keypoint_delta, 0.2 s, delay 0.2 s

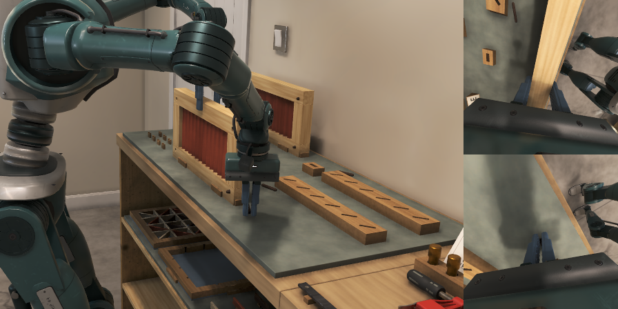R 57 449 1150, 0 100 4, -100 0 -3, 7. L -48 280 1428, 0 100 -1, -91 -1 -42, 35. Base. Camera 484, 1 27 96, 100 -4 0

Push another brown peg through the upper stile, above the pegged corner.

R529446529487501506504501491 L500500500532501515468500485 B500500500
